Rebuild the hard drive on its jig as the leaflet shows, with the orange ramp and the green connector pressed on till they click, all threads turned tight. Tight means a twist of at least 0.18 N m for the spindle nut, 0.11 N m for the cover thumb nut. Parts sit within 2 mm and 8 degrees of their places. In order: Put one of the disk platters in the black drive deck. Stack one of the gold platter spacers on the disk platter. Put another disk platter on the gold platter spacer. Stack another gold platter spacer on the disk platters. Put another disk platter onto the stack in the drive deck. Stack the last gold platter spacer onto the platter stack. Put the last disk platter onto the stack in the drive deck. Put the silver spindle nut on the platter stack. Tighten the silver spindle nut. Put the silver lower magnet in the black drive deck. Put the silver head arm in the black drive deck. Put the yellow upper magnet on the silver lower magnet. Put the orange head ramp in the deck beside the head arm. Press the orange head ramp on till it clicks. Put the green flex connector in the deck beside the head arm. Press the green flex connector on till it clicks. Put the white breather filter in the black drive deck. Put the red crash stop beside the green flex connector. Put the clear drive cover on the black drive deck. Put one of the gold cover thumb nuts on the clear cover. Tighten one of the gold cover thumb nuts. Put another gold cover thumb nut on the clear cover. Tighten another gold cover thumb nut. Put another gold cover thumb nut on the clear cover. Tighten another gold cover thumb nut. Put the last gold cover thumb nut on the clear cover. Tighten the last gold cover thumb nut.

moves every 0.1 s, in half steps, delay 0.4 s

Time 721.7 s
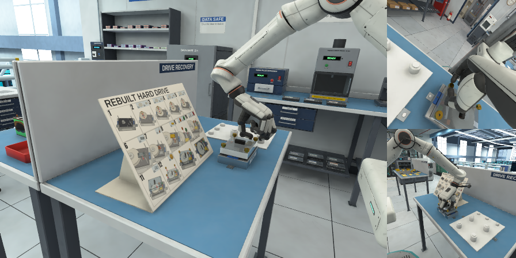C518 R563583467504600499593496463007t524546654i525587656m509562603r486557589l470556582e589465413

Rt501505500i500495500
hold
Rt500503500i499500500
Rt501508496i502490495m500500498r499501498l501500499
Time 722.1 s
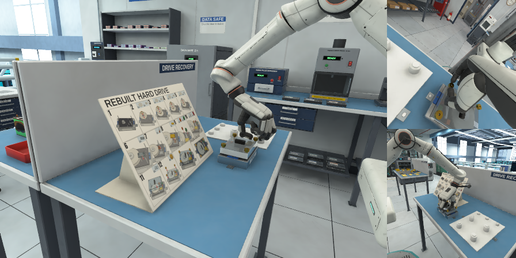C518 R563583466504600499593496463007t524546654i525587656m509562605r486557593l469555584e589465413

Rt502519490i504480488m500500495r500500496l501501496
R503498499500508500500t504527484i506472482r500500496
R502498501502542501500i506474483m500500495r500500496l501501496
R502498501501580503500t504528485i506472483m500500496r500500496l501501497
R502500501499600502500t506528484m500500496r500500496l501501497
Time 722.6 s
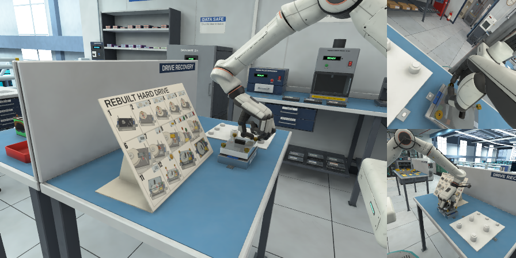C518 R563583466504600499593496463000t524551654i525583656m509562603r486557592l470556583e589465413

R500500500499594502500m500500496r500501496l500501497
R498500499499560502500m500500496r500501496l500501497
Rm500500496r499501496l500501497
R498500499501504503500t512528483m500500496r499501496l500501497
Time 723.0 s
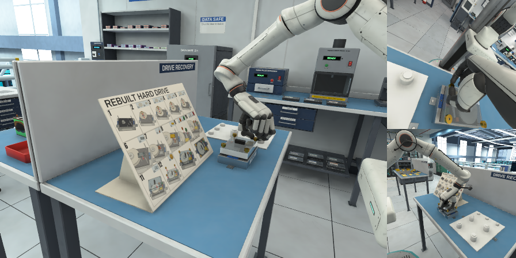C518 R563583467503600498571497429000t519551654i526583656m509562598r486557587l470557579e591468418

hold
Rt513528483m500502498r500502498l500501498
hold
hold
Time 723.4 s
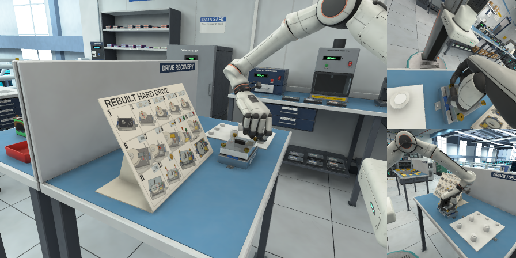C518 R563583467503600497541496409000t517552654i526583656m509562592r486558582l470558575e595470424

Rt507515493i502485493
Rt499500500i500499500m500499500r500499500l500500501
Rt500499500i500501500
Rt500498500i500502500
Rt501497500i500502500
Rt500497500i500502500
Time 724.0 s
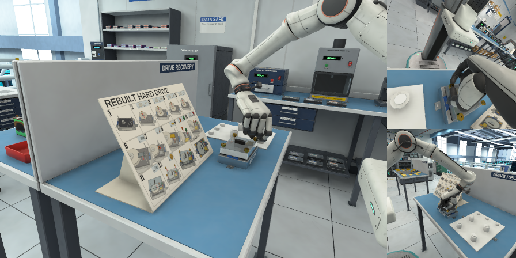C518 R563583467502600497541496409000t517552654i526583657m509564590r486560580l469559572e596470424

Rt503491500i499508499m500499506r500500504l500499502
Rt504486502i497515499m500498510r500499505l501496505
R504498498t503483504i496517503m500498510l501498504
Rt498484512i496516514m500500508r500499508l501498507
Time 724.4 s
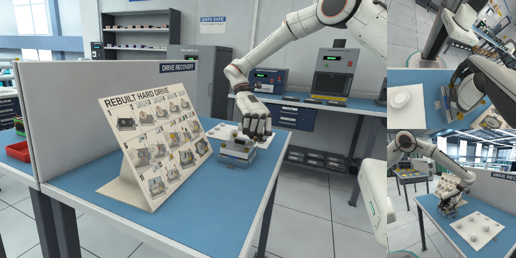C518 R562583467502600497541497409004t517549654i526586657m509563590r486559580l469559573e596470424

Rt500486518i498512519m499501506
Rt501492515r500500506l501499506
Rt503497508m500501502
Rr500500502
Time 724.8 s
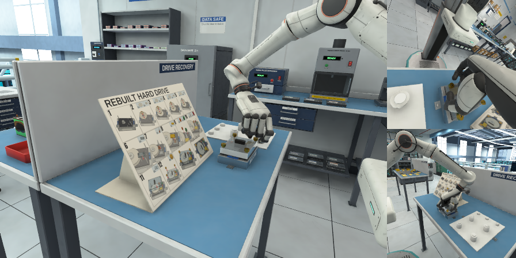C518 R562583467502600497541497409027t521533657i523602659m509560600r486558585l469557578e596469424

hold
hold
Rt500498500
hold
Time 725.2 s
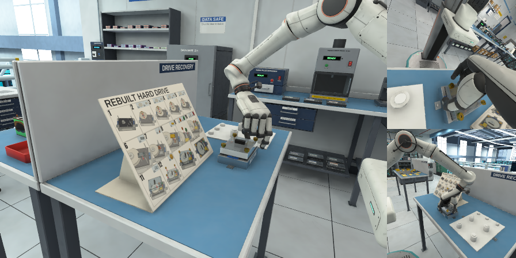C518 R562583467502600497541497409043t522522675i521612676m509562605r486557593l470555584e596469424

R501494498
R501486498
R501478498
R501476498
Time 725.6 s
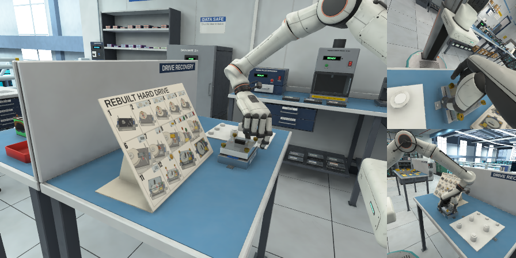C518 R562583467502600497541497409043t522522675i521612676m509562605r486557593l470555584e596469424

R501474498
R501470498
R501466498
R501466498
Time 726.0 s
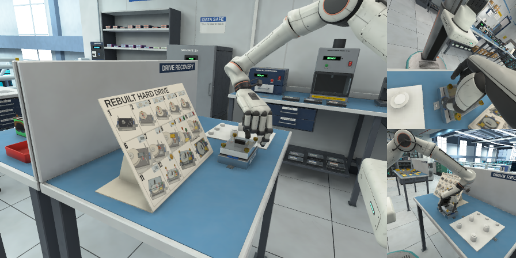C518 R562580467502600497541497409044t522521675i521612676m509562605r486557593l470555584e596468422

R501464498
R501462498
R501460498
R501458498
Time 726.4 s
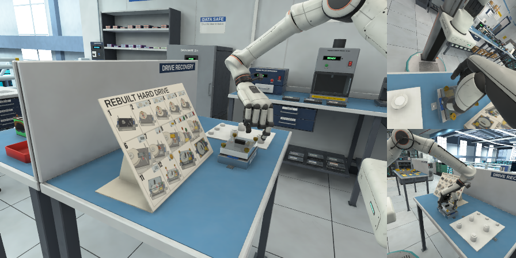C518 R562574467502600497541497409044t522521675i521612676m509562605r486557593l470555584e597466421

R501452498
R501450498
R501450498
R501448498
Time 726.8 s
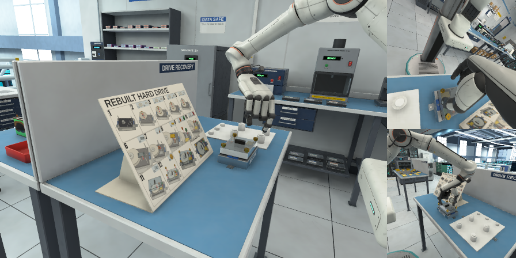C518 R562565467501600497541497409044t522521675i521612676m509562605r486557593l470555584e599463419

R501458498
hold
R501496498
hold
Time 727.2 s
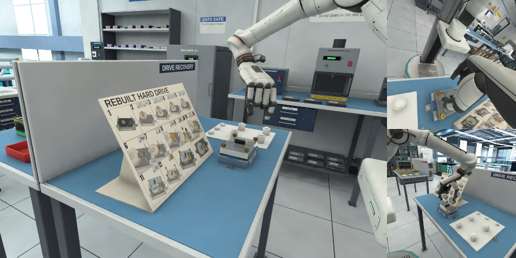C518 R562555467501600497541497409044t522521675i521612676m509562605r486557593l470555584e600460417

hold
hold
hold
hold
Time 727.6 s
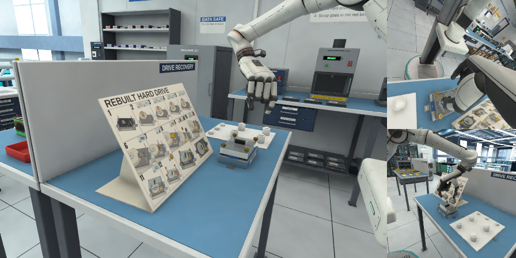C518 R562551467502600497541497409044t522521675i521612676m509562605r486557593l470555584e601459416

hold
hold
hold
hold
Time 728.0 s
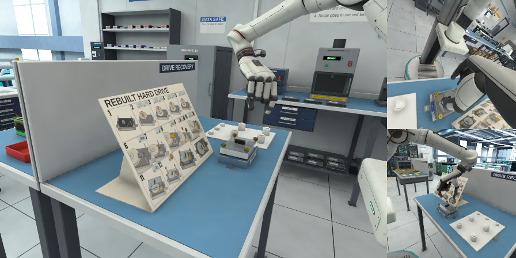C518 R562551467502600497541497409044t522521675i521612676m509562605r486557593l470555584e601459416

hold
hold
hold
hold
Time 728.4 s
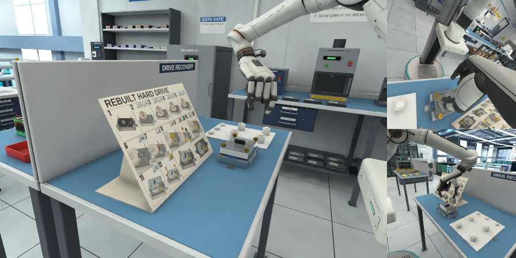C518 R562551467502600497541497409044t522521675i521612676m509562605r486557593l470555584e601459416

done
